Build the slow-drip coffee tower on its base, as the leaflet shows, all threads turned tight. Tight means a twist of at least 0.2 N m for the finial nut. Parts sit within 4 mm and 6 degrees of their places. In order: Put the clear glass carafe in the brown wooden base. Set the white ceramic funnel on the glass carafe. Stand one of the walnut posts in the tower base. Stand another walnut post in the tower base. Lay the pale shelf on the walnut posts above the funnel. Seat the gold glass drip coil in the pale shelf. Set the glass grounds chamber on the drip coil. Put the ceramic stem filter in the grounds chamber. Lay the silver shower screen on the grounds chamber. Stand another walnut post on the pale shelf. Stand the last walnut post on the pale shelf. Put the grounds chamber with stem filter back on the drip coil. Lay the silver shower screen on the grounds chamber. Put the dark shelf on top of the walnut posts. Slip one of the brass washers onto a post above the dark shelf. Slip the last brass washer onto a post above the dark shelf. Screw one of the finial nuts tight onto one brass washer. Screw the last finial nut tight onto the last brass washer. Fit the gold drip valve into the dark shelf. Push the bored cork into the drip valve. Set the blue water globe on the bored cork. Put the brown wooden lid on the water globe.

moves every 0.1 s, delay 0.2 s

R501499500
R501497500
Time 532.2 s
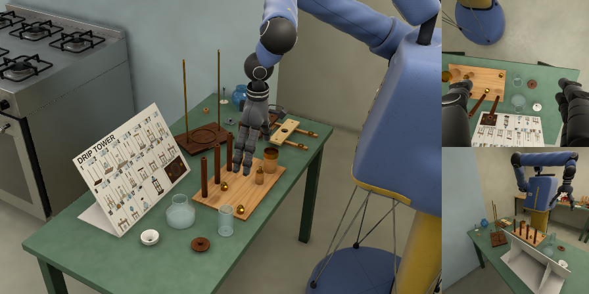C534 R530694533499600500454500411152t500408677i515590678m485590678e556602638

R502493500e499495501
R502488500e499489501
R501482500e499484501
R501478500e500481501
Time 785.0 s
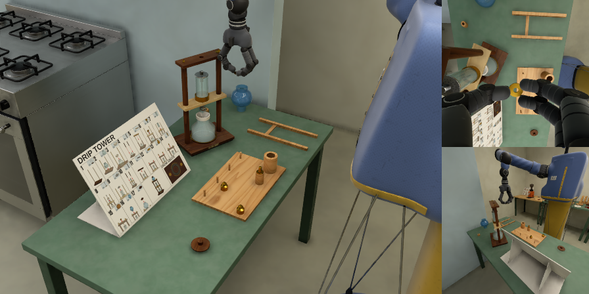C534 R518691658501600500585499447013t500480658i515516661m485516660e613575702

R449477494
R447480497
R447484500
R450489503i500496498e460499475
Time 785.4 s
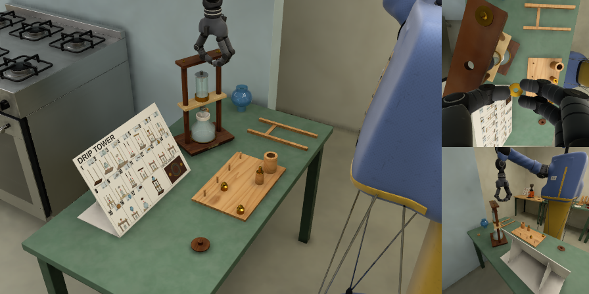C534 R496681655501600499584499446013t500480658i515516661m485516660e597567692

R455494506e464502477
R462498508e469506481
R472503508501501501500e476509486
R482504505e483508491
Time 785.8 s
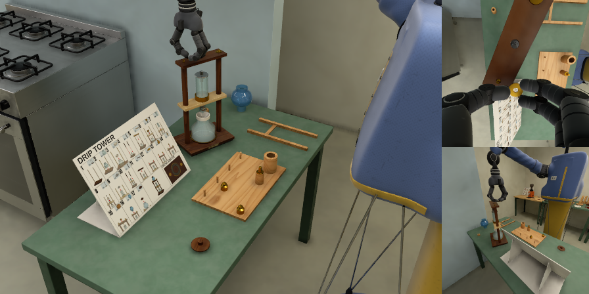C534 R475677657501600499584499446013t500480658i515516661m485516660e580565681

R493503502
R499500500
hold
hold
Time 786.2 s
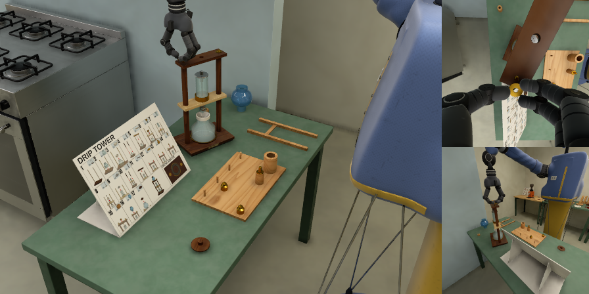C534 R468679659501600499584499445013t500480658i515516661m485516660e573567677

hold
R502499500
R503500502501500500500
R504500503
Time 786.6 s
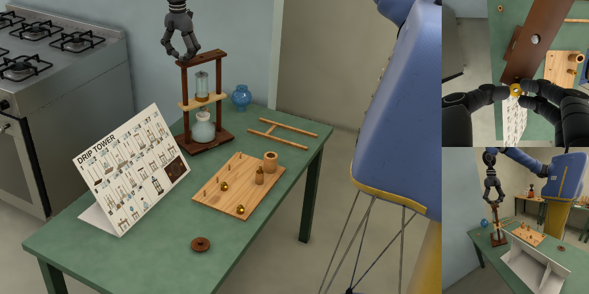C534 R468679660500600500584500445013t500480658i515516661m485516660e573567677

R504499502501500499500
R504499502501500499500
R503501502
R503503501501500500500
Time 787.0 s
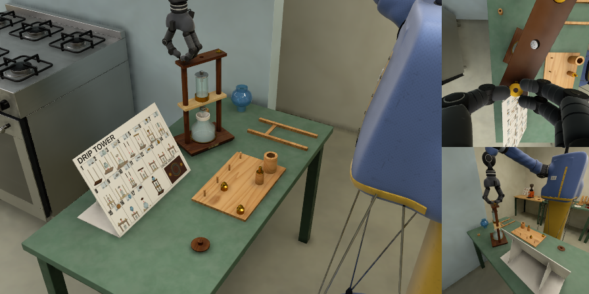C534 R470679661501600501584500445013t500480658i515516661m485516660e574567678

R502503500
R501503499
R500504498
R500504498
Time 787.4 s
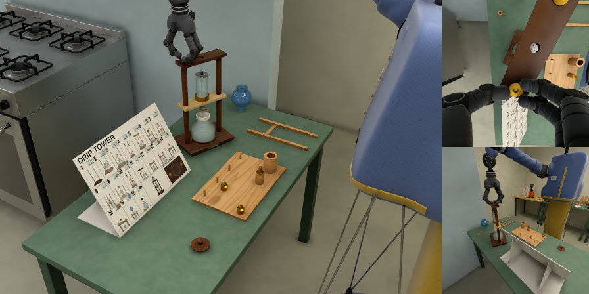C534 R471681663501600502584500445013t500480658i515516661m485516660e574568678

R501504498
R501503499
R501503499
R501498498
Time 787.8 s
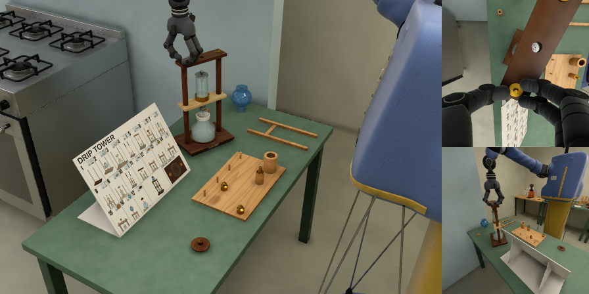C534 R471683662501600502584500445013t500480658i515516661m485516660e574569678

R501498498
Ri500496498m500499501
hold
hold
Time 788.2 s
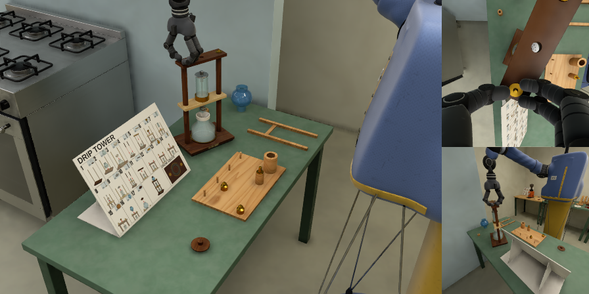C534 R471684662501600502584500445013t500480658i515516660m485516660e574569679

hold
hold
hold
hold
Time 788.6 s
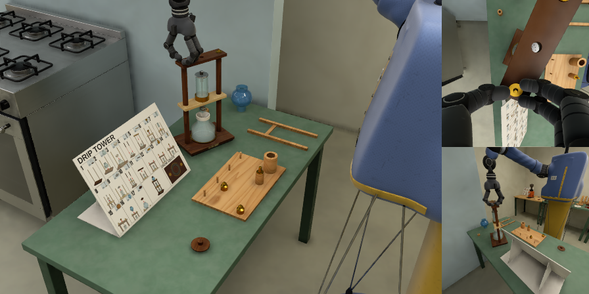C534 R471683662501600502584500445013t500480658i515516660m485515661e574569679

R501499500
hold
R501499500
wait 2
Rt500502499i500499499
